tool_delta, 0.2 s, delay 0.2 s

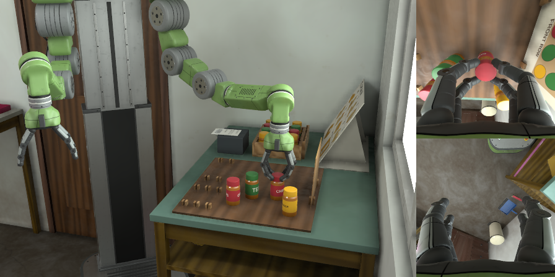R -468 481 1229, 0 100 0, 95 0 30, 126, tips 18 -74 147, 18 74 147, -18 74 147, -18 -74 147. L 212 611 1359, 0 100 0, 96 0 -27, 19, tips 19 17 146, 18 -17 146, -18 -16 146, -18 16 146. Base. Camera 1502, -1 33 94, 100 2 0

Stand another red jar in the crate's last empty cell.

R500500500 L506500448500500500485t500488495i500518492m500517493r500483493 B500500500
